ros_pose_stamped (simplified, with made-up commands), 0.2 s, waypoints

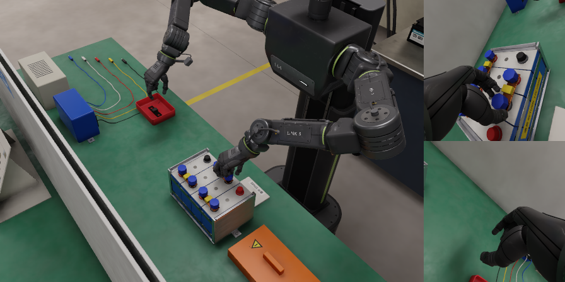R 467 -284 217, 0 0 -100, 100 1 0, 22, tips 12 15 105, 13 63 105, 5 36 62, -8 34 55, -18 33 50. L 458 102 158, -2 2 -100, -82 58 3, 32, tips 13 -17 104, 20 -62 105, 5 -61 105, -8 -35 54, -18 -33 49. Base. Camera 959 684 1055, -42 -57 -71, -80 60 0
right_pose: {position: {x: 0.4665, y: -0.2841, z: 0.2169}, orientation: {x: 0.703, y: 0.712, z: 0.000, w: 0.001}}
right_gripper: {position: 0.0222}
right_thumb: {thumb_x: 0.0124, thumb_y: 0.0151, thumb_z: 0.1046}
right_index: {index_x: 0.0125, index_y: 0.0634, index_z: 0.1050}
right_middle: {middle_x: 0.0054, middle_y: 0.0363, middle_z: 0.0621}
right_ring: {ring_x: -0.0082, ring_y: 0.0335, ring_z: 0.0555}
right_little: {little_x: -0.0180, little_y: 0.0332, little_z: 0.0501}
left_pose: {position: {x: 0.4575, y: 0.1022, z: 0.1583}, orientation: {x: 0.460, y: -0.888, z: -0.012, w: 0.005}}
left_gripper: {position: 0.0317}
left_thumb: {thumb_x: 0.0126, thumb_y: -0.0172, thumb_z: 0.1044}
left_index: {index_x: 0.0204, index_y: -0.0616, index_z: 0.1050}
left_middle: {middle_x: 0.0050, middle_y: -0.0613, middle_z: 0.1051}
left_ring: {ring_x: -0.0085, ring_y: -0.0349, ring_z: 0.0540}
left_little: {little_x: -0.0178, little_y: -0.0328, little_z: 0.0491}
base: {forward: 0.0000, left: 0.0000, turn_left: 0.000}

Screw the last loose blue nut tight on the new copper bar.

right_pose: {position: {x: 0.4666, y: -0.2854, z: 0.2164}, orientation: {x: 0.700, y: 0.714, z: -0.002, w: 0.003}}
right_gripper: {position: 0.0230}
right_thumb: {thumb_x: 0.0125, thumb_y: 0.0154, thumb_z: 0.1045}
right_index: {index_x: 0.0125, index_y: 0.0635, index_z: 0.1059}
right_middle: {middle_x: 0.0054, middle_y: 0.0364, middle_z: 0.0622}
right_little: {little_x: -0.0175, little_y: 0.0332, little_z: 0.0495}
left_pose: {position: {x: 0.4606, y: 0.1018, z: 0.1609}, orientation: {x: 0.721, y: -0.693, z: -0.001, w: 0.000}}
left_gripper: {position: 0.0312}
left_thumb: {thumb_x: 0.0131, thumb_y: -0.0177, thumb_z: 0.1044}
left_index: {index_x: 0.0204, index_y: -0.0617, index_z: 0.1049}
left_middle: {middle_x: 0.0049, middle_y: -0.0614, middle_z: 0.1051}
left_ring: {ring_x: -0.0085, ring_y: -0.0339, ring_z: 0.0550}
left_little: {little_x: -0.0176, little_y: -0.0325, little_z: 0.0487}
base: {forward: -0.0001, left: 0.0001, turn_left: 0.000}
